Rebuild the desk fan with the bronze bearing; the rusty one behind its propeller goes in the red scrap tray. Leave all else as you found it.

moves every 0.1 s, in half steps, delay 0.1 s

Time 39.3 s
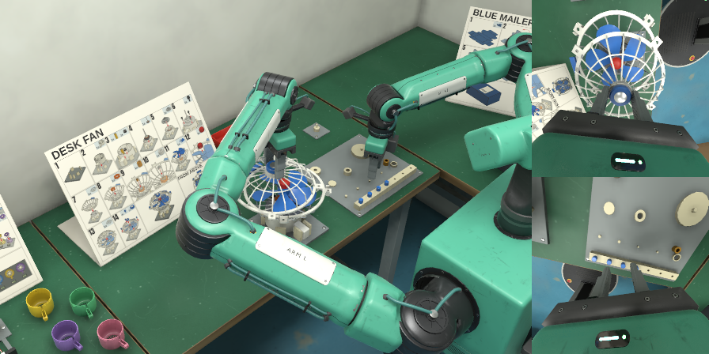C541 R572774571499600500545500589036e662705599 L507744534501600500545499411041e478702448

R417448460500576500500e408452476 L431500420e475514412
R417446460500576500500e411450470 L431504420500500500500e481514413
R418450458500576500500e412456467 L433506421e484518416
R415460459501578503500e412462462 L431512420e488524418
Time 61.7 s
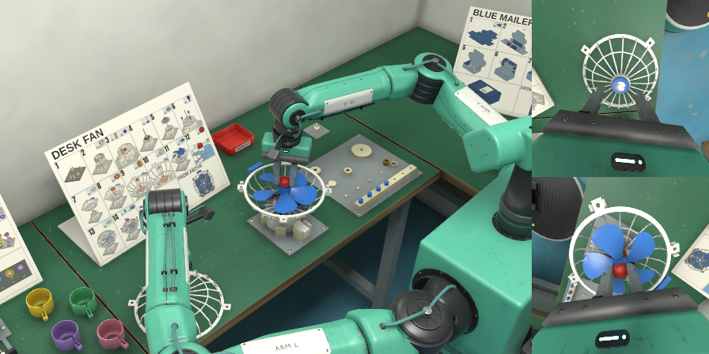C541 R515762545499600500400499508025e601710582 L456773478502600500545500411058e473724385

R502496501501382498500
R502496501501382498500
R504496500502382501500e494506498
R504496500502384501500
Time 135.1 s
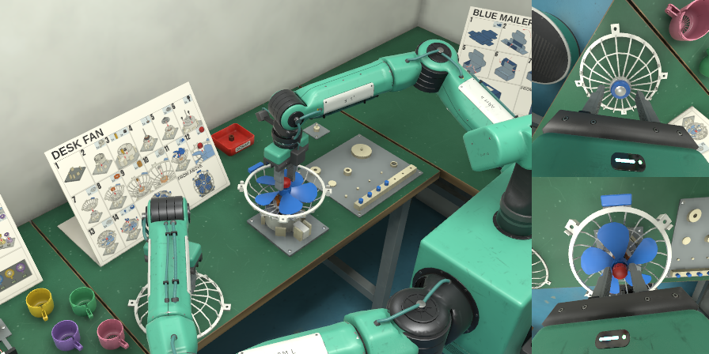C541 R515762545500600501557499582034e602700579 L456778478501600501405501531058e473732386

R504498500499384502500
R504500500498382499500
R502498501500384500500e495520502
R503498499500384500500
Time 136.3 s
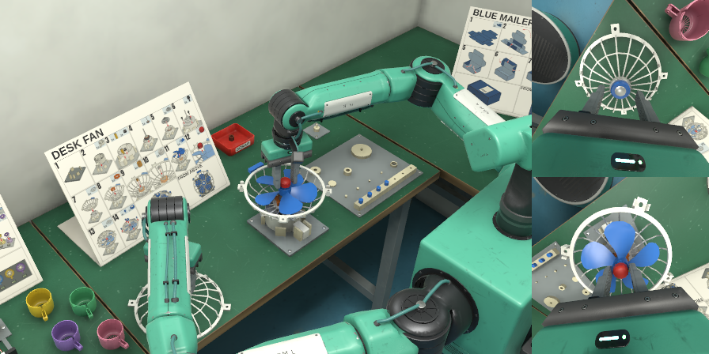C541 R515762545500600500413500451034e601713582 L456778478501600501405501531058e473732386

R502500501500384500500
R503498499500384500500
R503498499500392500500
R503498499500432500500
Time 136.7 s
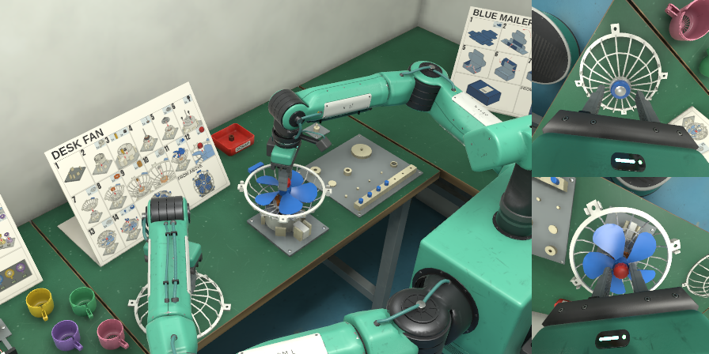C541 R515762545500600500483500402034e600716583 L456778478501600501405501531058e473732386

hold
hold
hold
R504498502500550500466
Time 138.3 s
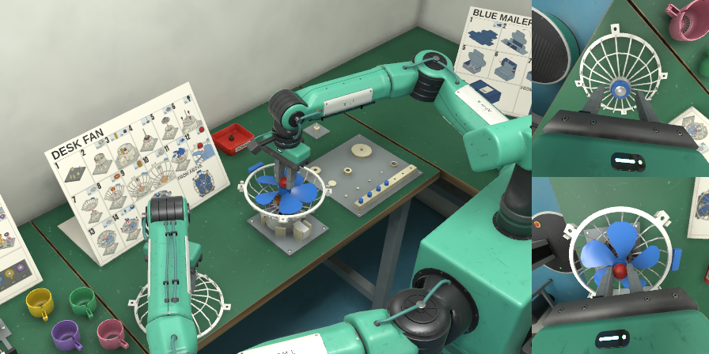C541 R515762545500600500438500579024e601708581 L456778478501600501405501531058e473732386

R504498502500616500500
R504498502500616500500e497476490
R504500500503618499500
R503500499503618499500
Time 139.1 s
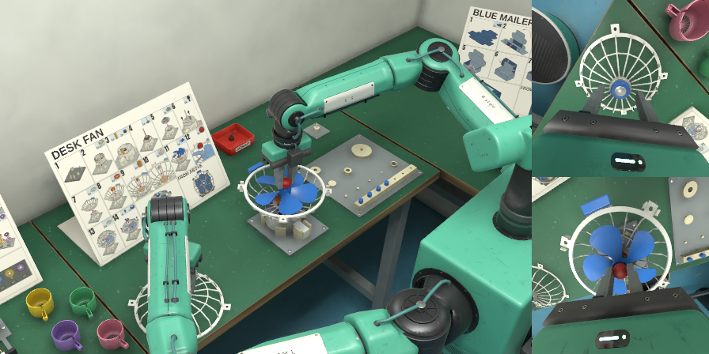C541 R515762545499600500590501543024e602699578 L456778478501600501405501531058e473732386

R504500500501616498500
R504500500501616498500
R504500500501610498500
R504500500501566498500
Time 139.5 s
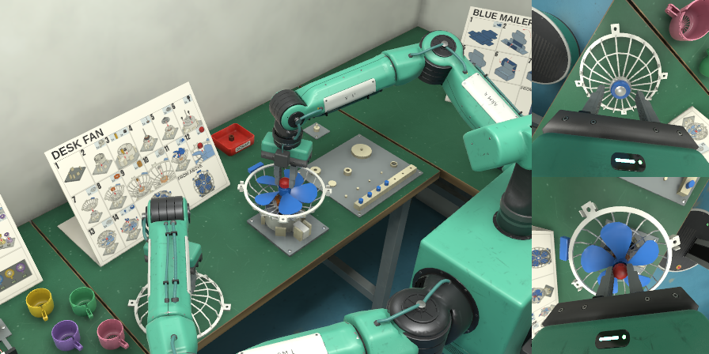C541 R515762545499600500590501457024e603692575 L456778478501600501405501531058e473732386

R504500500501514498510
R504500502501454498500
R504498502499406497500
R503498499498386499500
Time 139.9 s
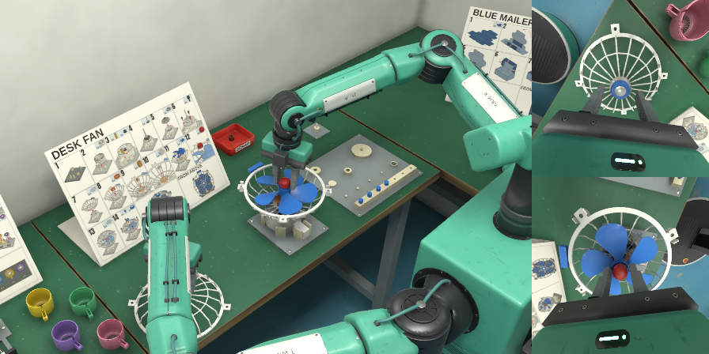C541 R515763545500600501593500463034e602691575 L456778478501600501405501531058e473732386

R503498499499384502500
R503498499500384500500e493524506
R502496501500384500500
R502496501500382500500
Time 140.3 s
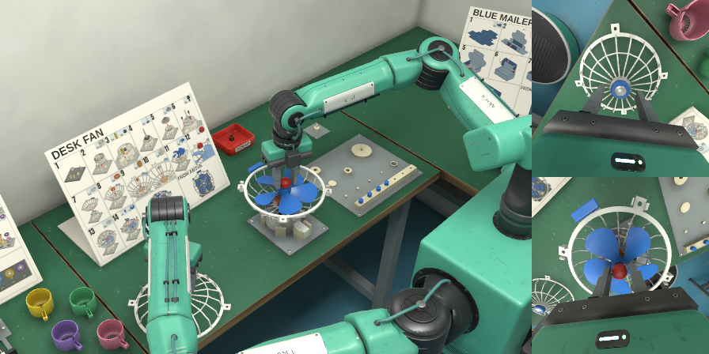C541 R515763545500600500587500549034e602697578 L456778478501600501405501531058e473732386

R504498502500382500500
R503500499499384502500
R503498499499384502500
R504498500500384500500
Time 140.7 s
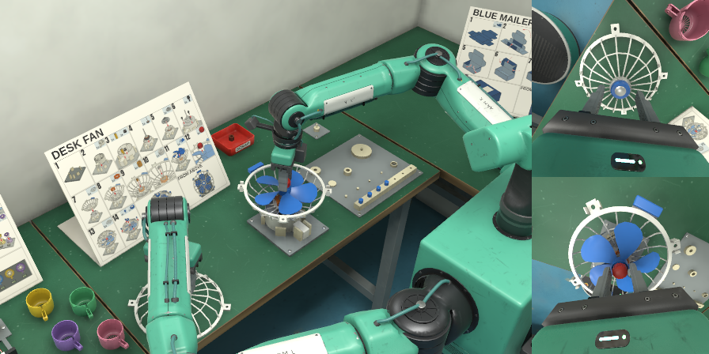C541 R515763545500600500516500599034e602703580 L456778478501600501405501531058e473732386

R502498501500382500500
R502500501500382500500e495518502
R502498501500384500500
R503498499500384500500
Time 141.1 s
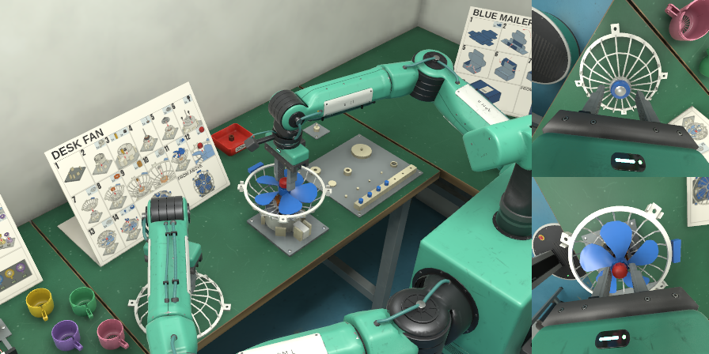C541 R515763545500600501433499574034e601708581 L456778478501600501405501531058e473732386

R504498500500384500500
R504498500500382500500
R503498499500384500500
R502498501500384500500
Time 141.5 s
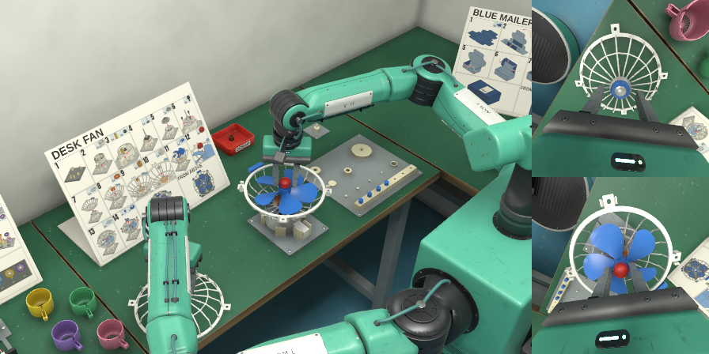C541 R516763545500600501400500494034e601712582 L456778478501600501405501531058e473732386

R503498499500382500500
R503500499500382500500e493508497
R502498501500384500500
R502498501500384500500
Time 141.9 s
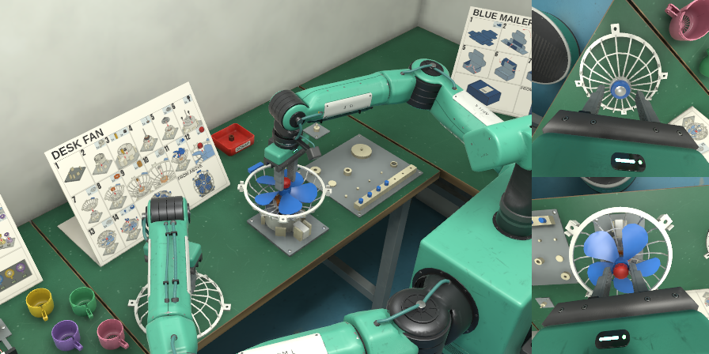C541 R515763545500600500443500418034e601715582 L456778478501600501405501531058e473732386

R504498500500392500500
R504498500500434500500
R503498499500476500500
hold
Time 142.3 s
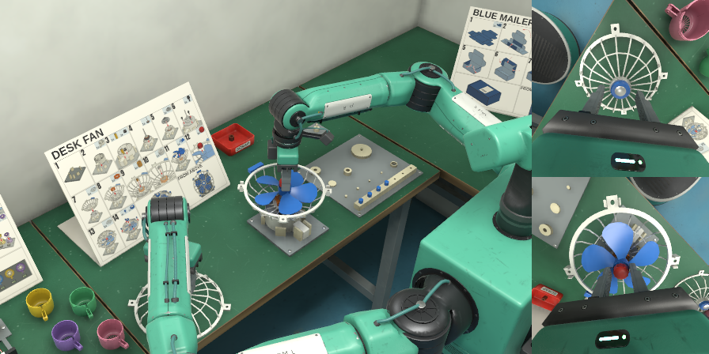C541 R516762545500600500502500400034e600717583 L456778478501600501405501531058e473732386

hold
R504498502500552500466
R504498502500600500500
R504498502500616500500
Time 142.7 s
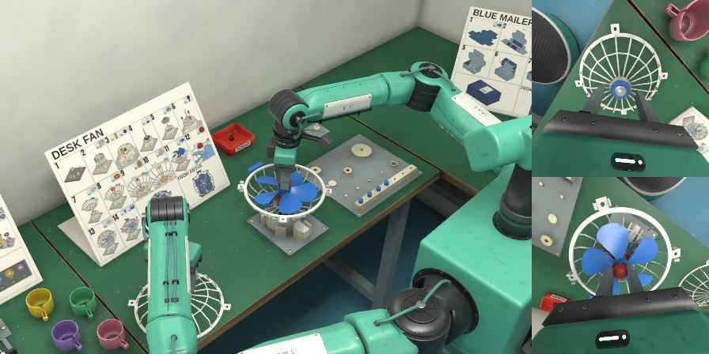C541 R515762545500600500476500403025e600717583 L456778478501600501405501531058e473732386

R504498502500618500500
R502498501503618499500e500484496
R502498501503618499500
R504498502502618501500
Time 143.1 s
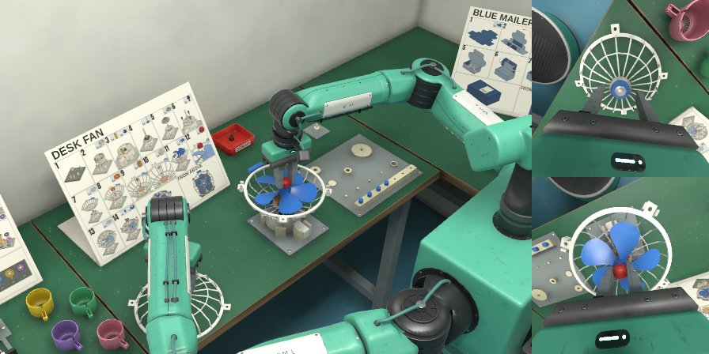C541 R515762545500600500409500458024e601714582 L456778478501600501405501531058e473732386

R504498502500616500500
R504498502500616500500e497480492
R504500500503616499500
R504500500503616499500
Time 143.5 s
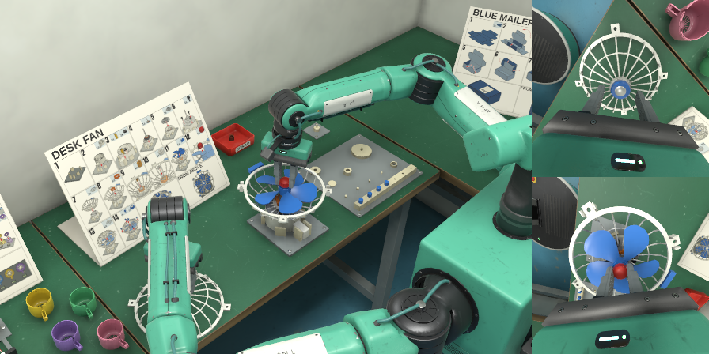C541 R515763545500600500410500544024e601710582 L456778478501600501405501531058e473732386

R504498500500616500500
R504500502500618500500
R504500502500618500500
R504500500501618498500e497476490
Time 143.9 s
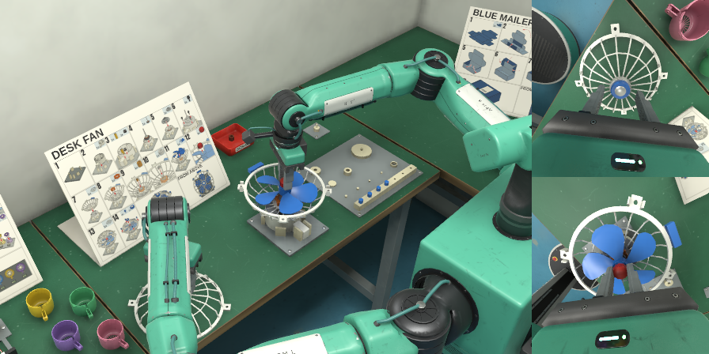C541 R515763545500600500478500598024e602707581 L456778478501600501405501531058e473732386

R504500500501618498500
R503500499503616499500
R504500502503616499500
R504500502501618498500
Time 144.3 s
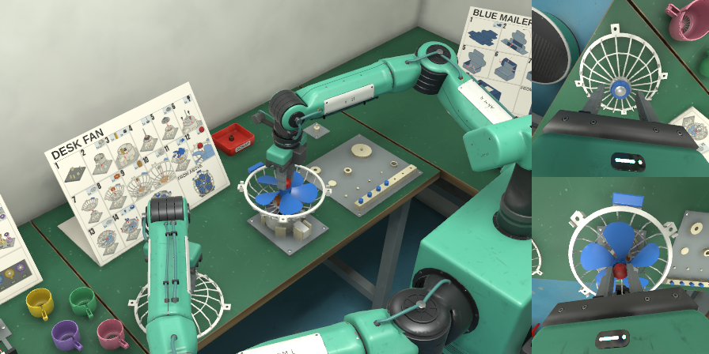C541 R515763545500600500562500578024e602701579 L456778478501600501405501531058e473732386

R504500502501618498500
R504500500503616499500e496472483
R504500500503618499500
R504500500501616498500
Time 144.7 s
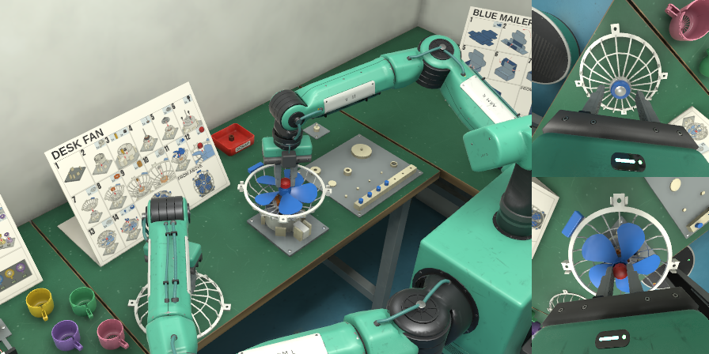C541 R515763545499600500600501500024e602696577 L456778478501600501405501531058e473732386

R504500502501608498500
R504500502501568498500
hold
hold
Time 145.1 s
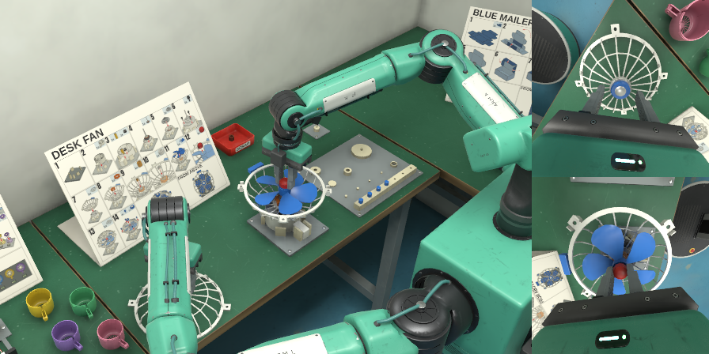C541 R515763545500600500580501440024e602691575 L456778478501600501405501531058e473732386

R504500500500500500500
hold
hold
R503500499501450498510
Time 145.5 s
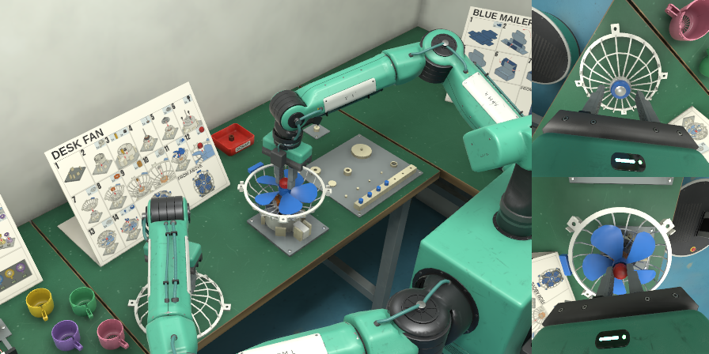C541 R515763545499600500580501440024e603691575 L456778478501600501405501531058e473732386

R503500499501400498500
R502498501498384499500
R504496502498382499500e497528512
R504498502500382500500
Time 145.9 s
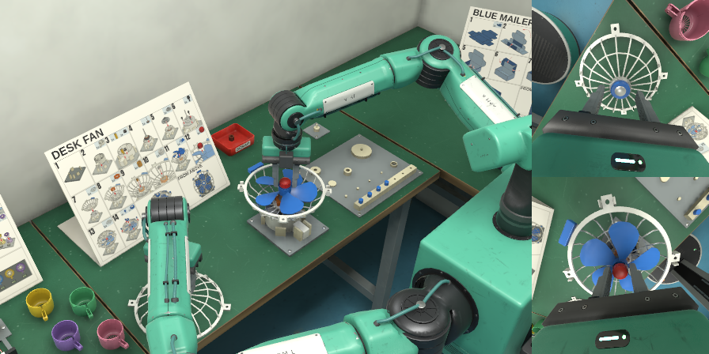C541 R515763545500600500600500507034e602696577 L456778478501600501405501531058e473732386

R503498499499384502500
R503498499499384502500
R502498501500384500500
R502498501500382500500
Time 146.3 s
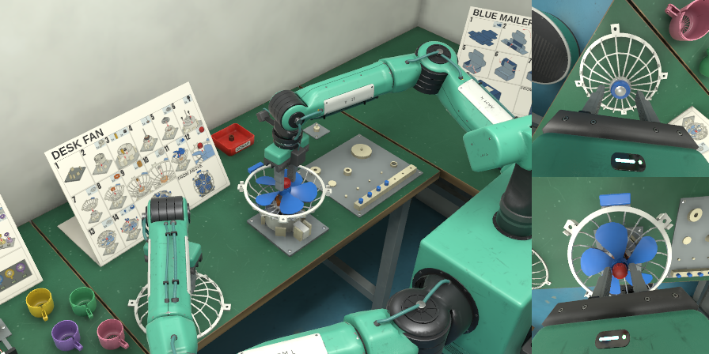C541 R516763545500600500557500582034e602701579 L456778478501600501405501531058e473732386

R503498499500382500500
R503498499500384500500e497518503
R504500500500384500500
R502498501499384502500
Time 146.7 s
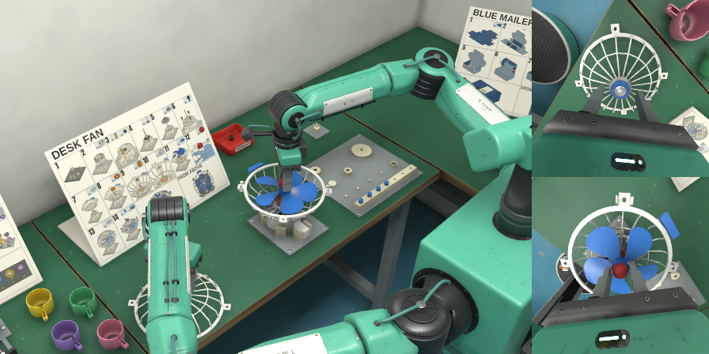C541 R515763545500600501472499596034e601706581 L456778478501600501405501531058e473732386

R502498501500384500500
R503498499500382500500
R503498499498384499500
R504498500498384499500e494512500
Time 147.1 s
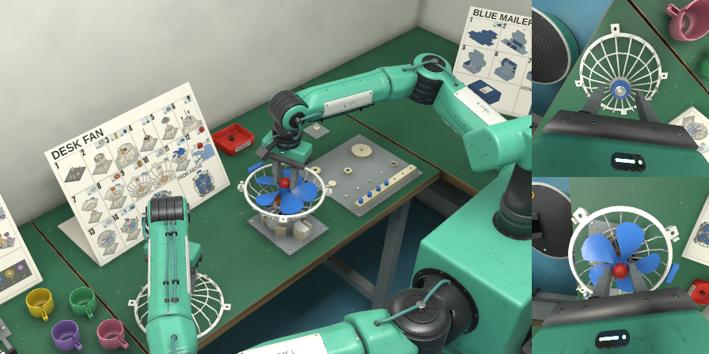C541 R515763545500600500407500538034e601710582 L456778478501600501405501531058e473732386

R504500502500384500500
R502498501500382500500
R503498499500382500500
R503498499500384500500
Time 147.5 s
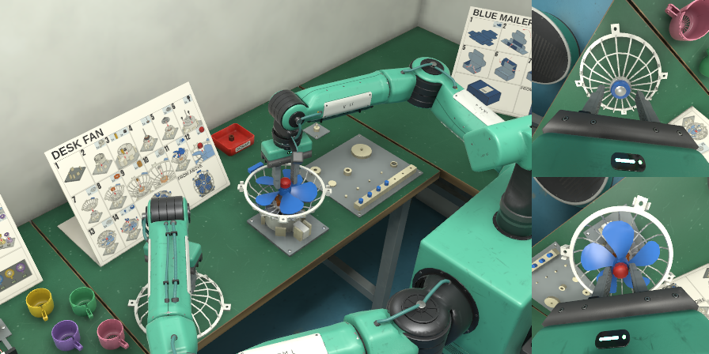C541 R515763545500600500413500451034e601713582 L456778478501600501405501531058e473732386

R503498499500384500500
R503498499500382500500
R502498501500390500500
R504498502500432500500
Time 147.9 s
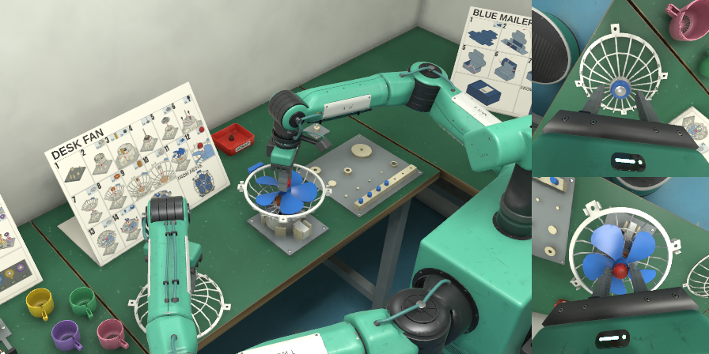C541 R515763545500600500483500402034e600717583 L456778478501600501405501531058e473732386

R504500500500486500466
R503498499500546500500
R503498499500594500500e501488498
R502498501500614500500
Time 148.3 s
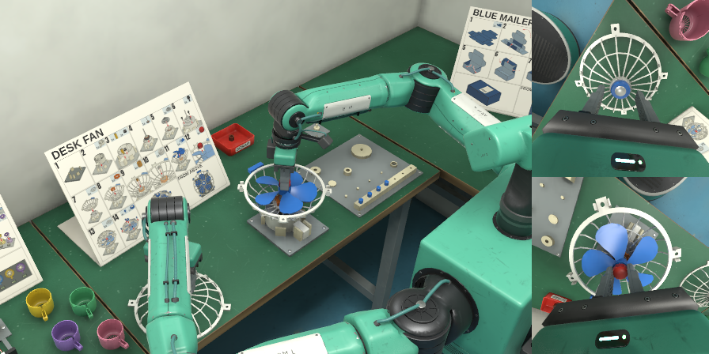C541 R515763545500600500477500403025e600717583 L456778478501600501405501531058e473732386

R502498501500616500500
R502498501502618501500
R504498502502616501500
R504498502502616501500e502482496
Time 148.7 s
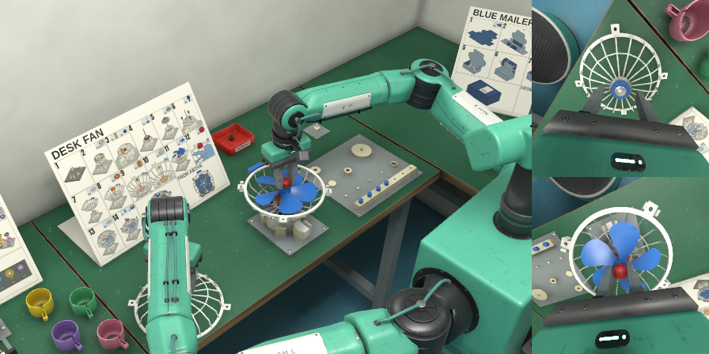C541 R515763545501600500410500457025e600715582 L456778478501600501405501531058e473732386

R504498502502618501500
R504498502502618501500
R504498502502616501500
R504498502502616501500
